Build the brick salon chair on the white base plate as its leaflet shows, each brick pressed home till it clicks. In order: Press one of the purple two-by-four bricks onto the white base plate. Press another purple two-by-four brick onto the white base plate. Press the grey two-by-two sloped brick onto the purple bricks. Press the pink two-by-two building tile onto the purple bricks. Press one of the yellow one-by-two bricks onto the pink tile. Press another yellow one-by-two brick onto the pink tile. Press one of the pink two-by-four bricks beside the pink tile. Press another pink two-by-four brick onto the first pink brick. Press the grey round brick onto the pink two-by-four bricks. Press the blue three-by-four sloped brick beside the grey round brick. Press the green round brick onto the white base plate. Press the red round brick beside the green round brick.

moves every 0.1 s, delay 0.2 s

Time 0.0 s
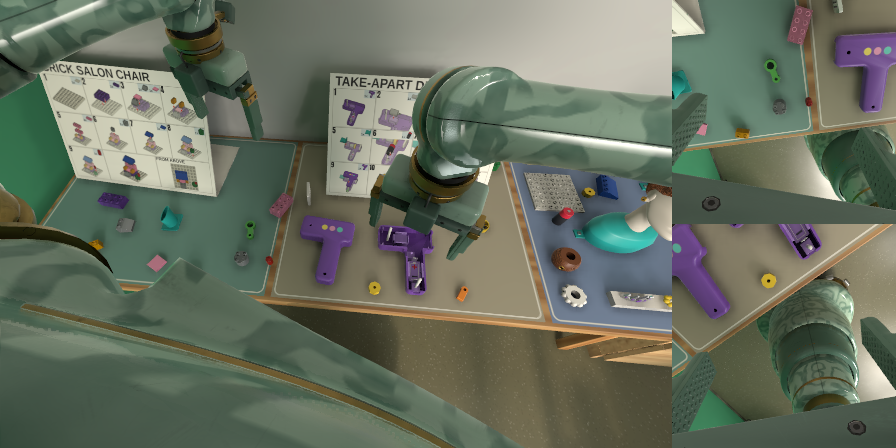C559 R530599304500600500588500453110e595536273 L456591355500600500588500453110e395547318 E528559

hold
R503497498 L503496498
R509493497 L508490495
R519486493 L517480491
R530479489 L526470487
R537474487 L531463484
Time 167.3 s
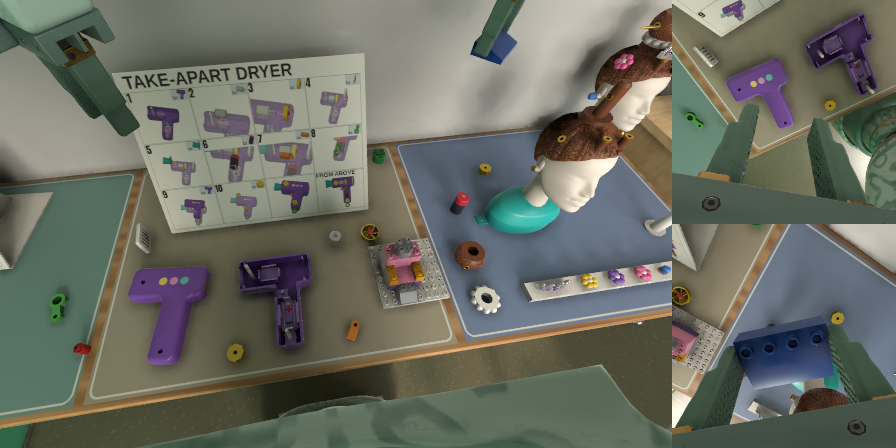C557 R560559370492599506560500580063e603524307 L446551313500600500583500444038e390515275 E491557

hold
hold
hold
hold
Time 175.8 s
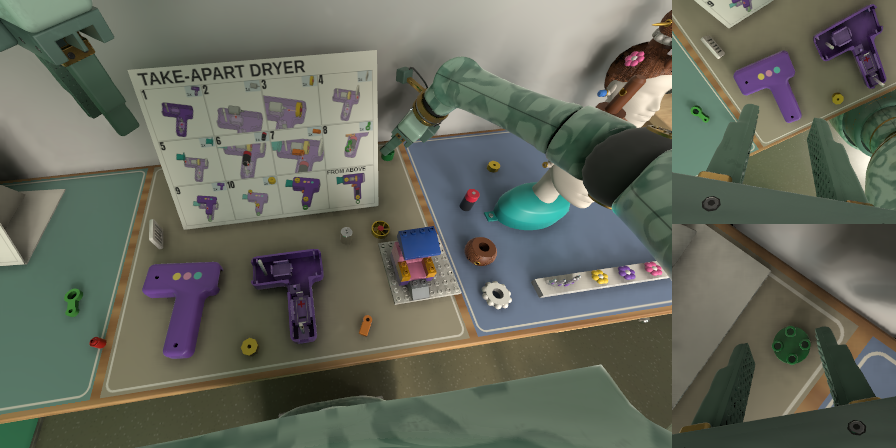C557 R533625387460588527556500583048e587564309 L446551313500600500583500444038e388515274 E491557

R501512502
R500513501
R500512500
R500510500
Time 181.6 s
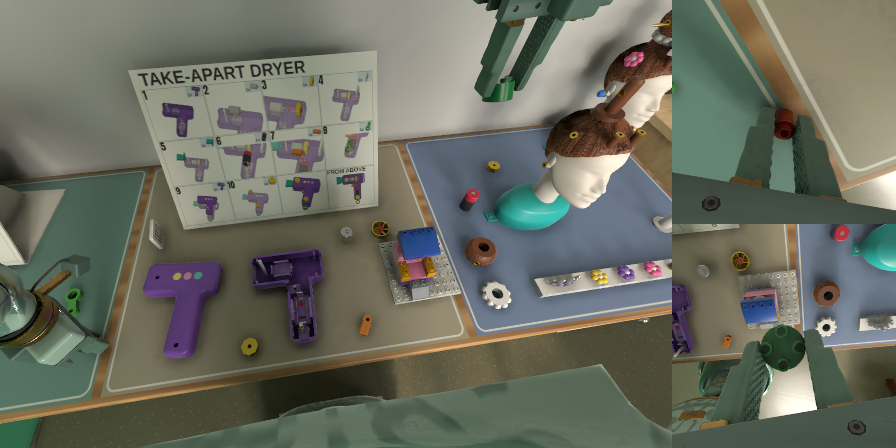C557 R548551328500600500596500528031e611508294 L402635277500600500583500445015e365546224 E491557

L501492500
L500483500
L500470500
L501458501500499500500
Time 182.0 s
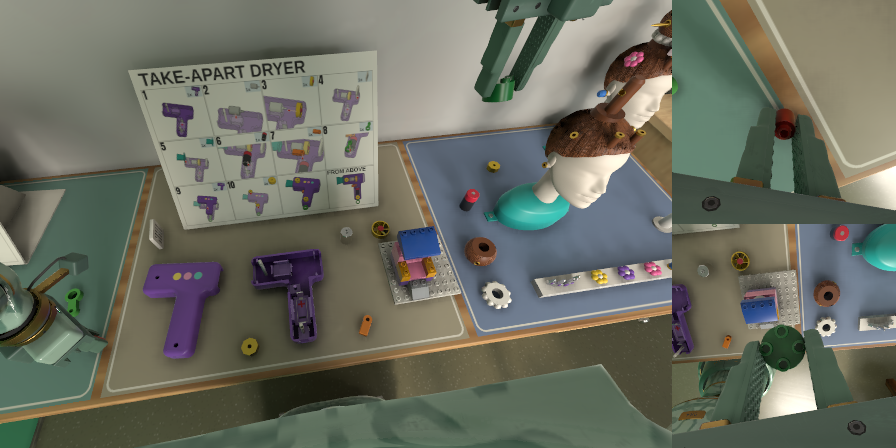C557 R548551328500600500596500528031e611508294 L402633277500600500583500444014e365546224 E491557

L505452506499496500500
L510451512499493500500
L514453518500490500500
L517455522500487500500
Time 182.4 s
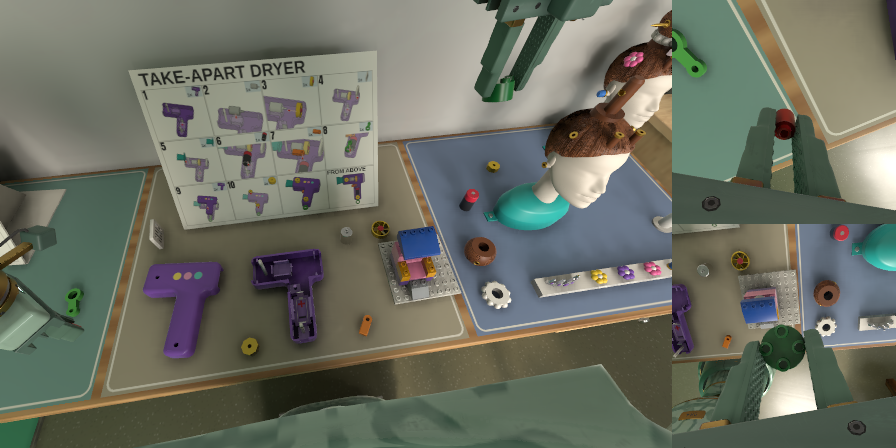C557 R548551328500600500596500528031e610508294 L404615279500600500585500448014e364541221 E491557

L519456523500486499500
L519456524500486499500
L519455524500486500500e505491537
L519455524500486500500
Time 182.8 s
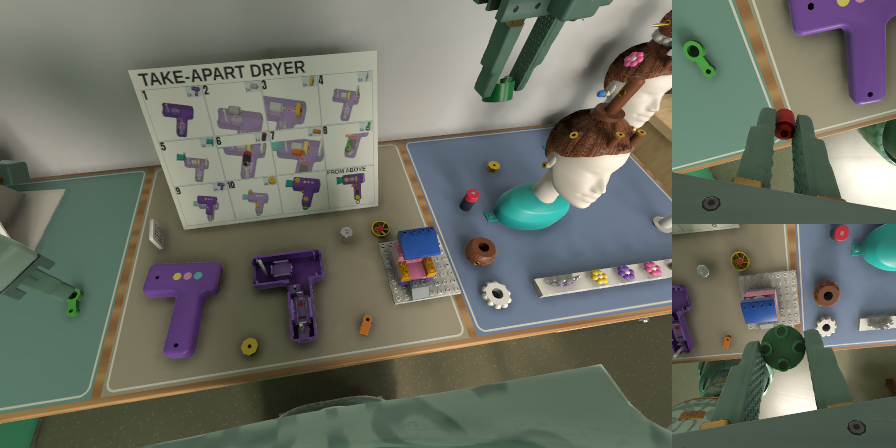C557 R548551328500600500596500528031e611508294 L411596287500600500593500464014e364541229 E491557

L518455523500486500500
L518456523500486500500
L518456523500486500500
L519456523500487500500
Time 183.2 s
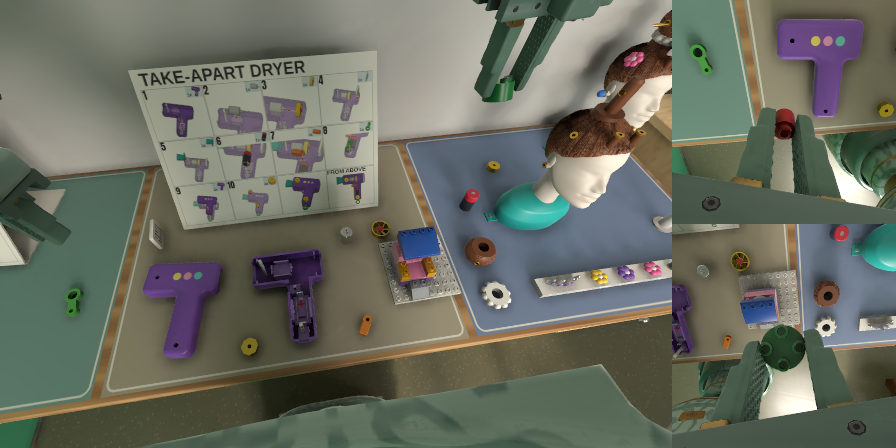C557 R548551328500600500596500528031e610508294 L418577297500600500599500484014e367536245 E491557

L518458522500487500500
L516460520500488500500
L512470515500491499500
L508481510501494499500
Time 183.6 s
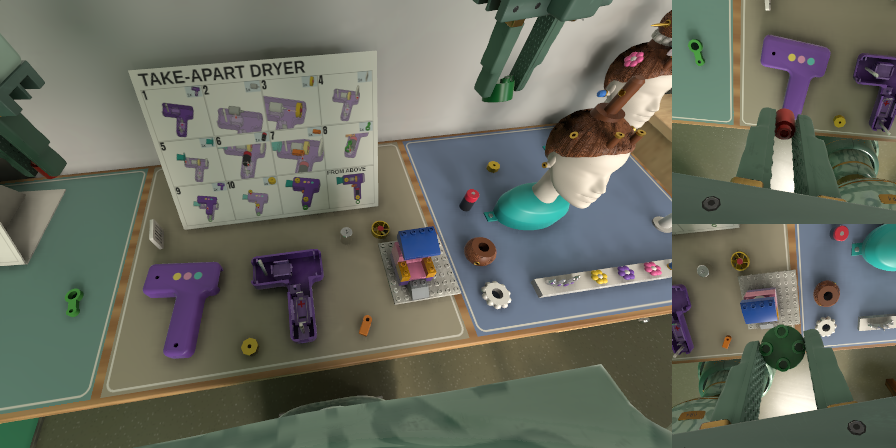C557 R547551328500600500596500528031e610508294 L426559307500600500600500504014e374524258 E491557

L503491504501497500500
L501497501
hold
hold
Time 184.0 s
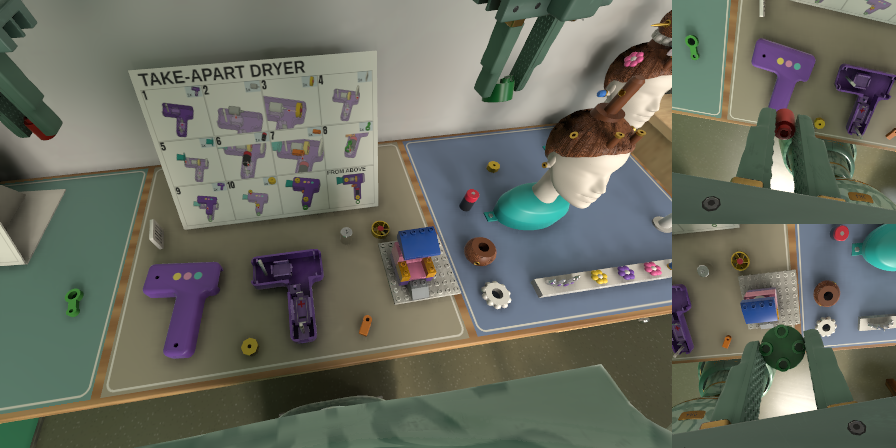C557 R547551328500600500596500528031e611508294 L429552311500600500599500511014e378517263 E491557

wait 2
B499498500
B497493500
B495485500
B492477499
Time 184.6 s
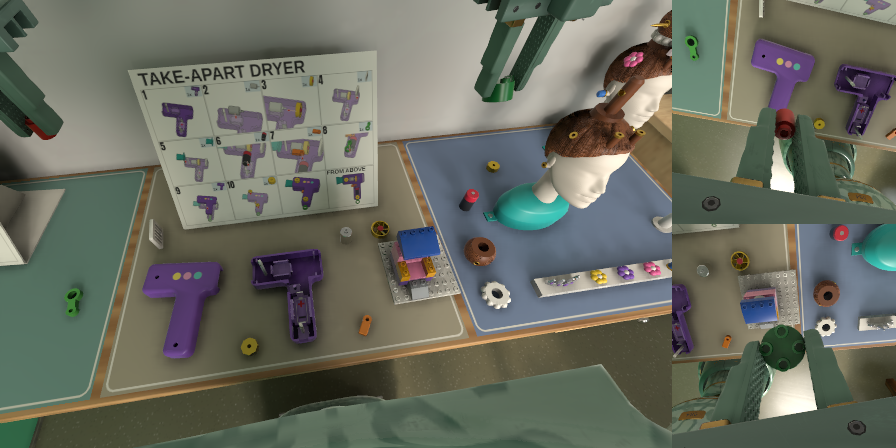C557 R548551328500600500596500528031e611508294 L429552311500600500599500511014e378517263 E491557

B489469499
B486463499
B484458500
B483455500
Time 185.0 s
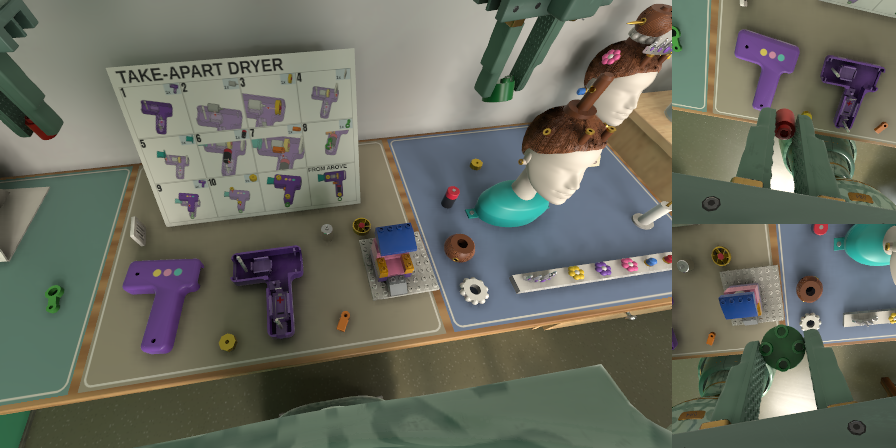C557 R548551328500600500596500528031e609508294 L429552311500600500599500511014e376517263 E491557

B482452499
B482451499
B482451499
L500499499 B483453499
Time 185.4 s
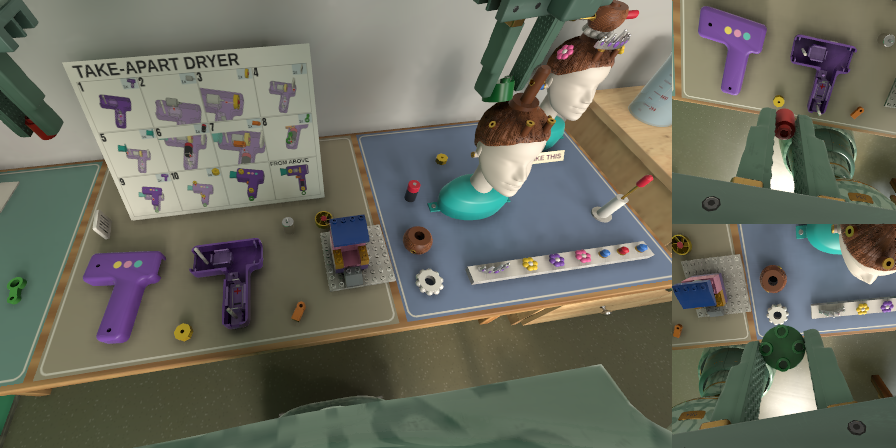C557 R548551328500600500596500528031e608508295 L429552311500600500599500511014e375517263 E491557

B484456499
B485461500
B487466500
B490473499
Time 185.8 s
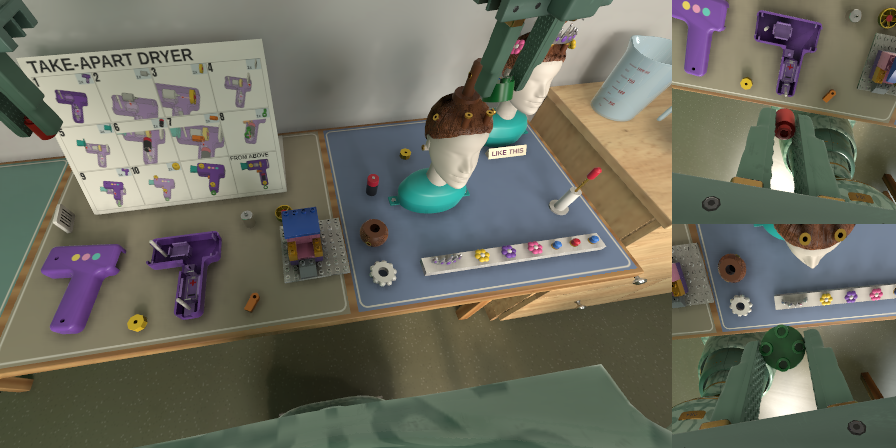C557 R547551328500600500596500528031e608509295 L429552311500600500599500511014e376517263 E491557

B493480499
B496488500
hold
hold
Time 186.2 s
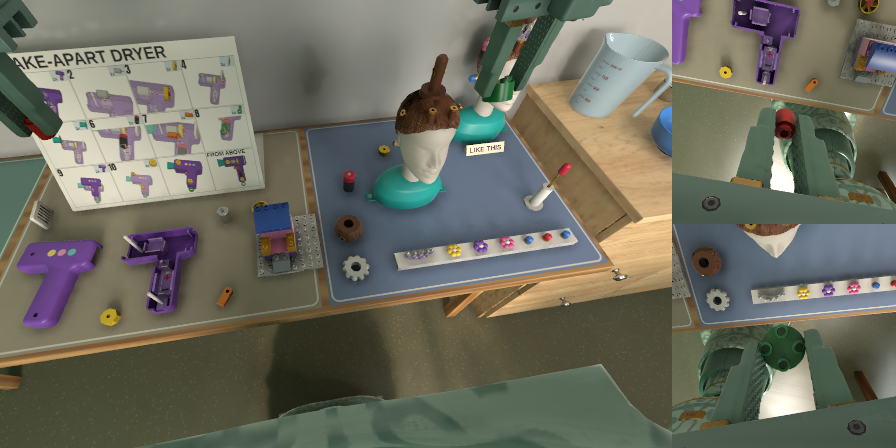C557 R547551328500600500596500528031e609509294 L429552311500600500599500511014e377517263 E491557

R493504499501498500500
R489510498503495501500
R480518497505491502500
R470525496507488503500
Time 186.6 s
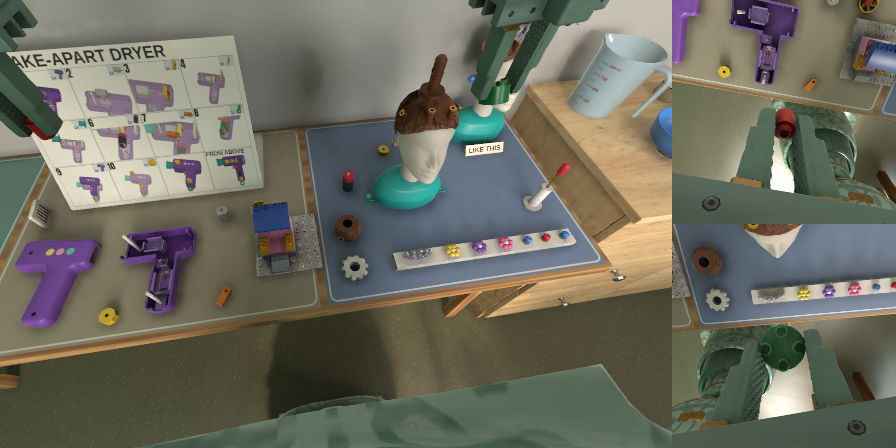C557 R546553328500600501595499530031e610509295 L429552311500600500599500511014e378517263 E491557

R464530495508486504500
R463532494508485505500
R462532494508485506500
R462531494508484506500
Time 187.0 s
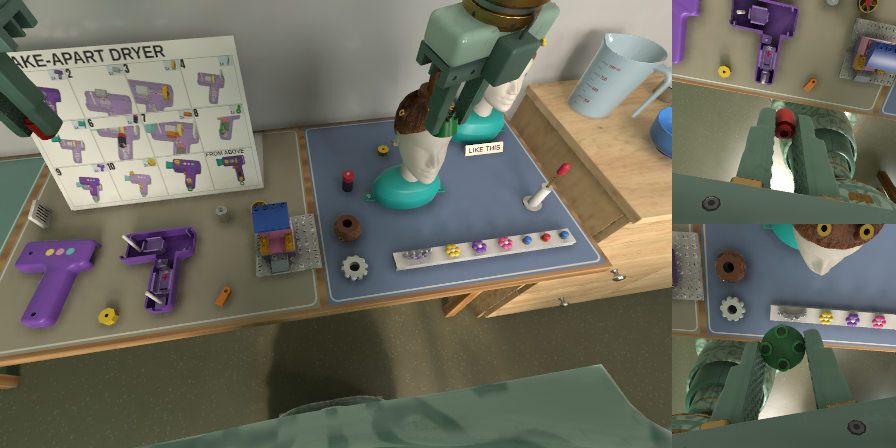C557 R533564327495599511589499546031e607514300 L429552311500600500599500511014e378517263 E491557

R461532494508484506500
R461532494508485507500
R461532494507485508500
R462531493506484508500
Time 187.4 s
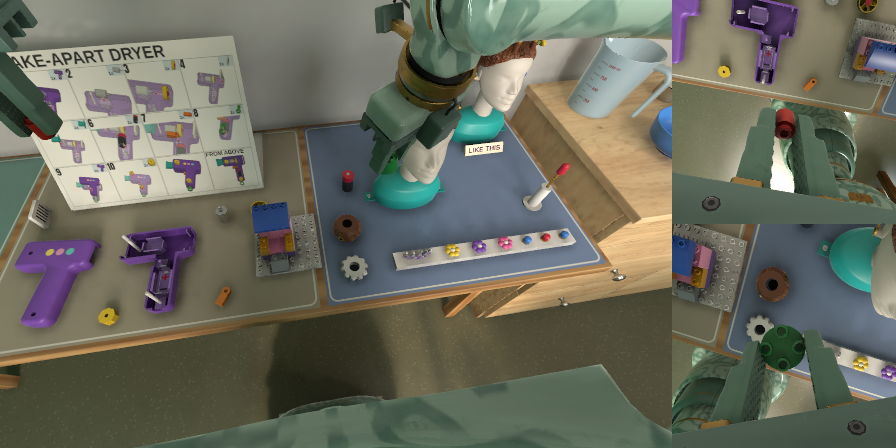C557 R517578324484597519576499565031e599524307 L429552311500600500599500511014e378517263 E491557

R461531493506484508500
R461531493506485508500
R463532493506486508500
R467530493505487507500
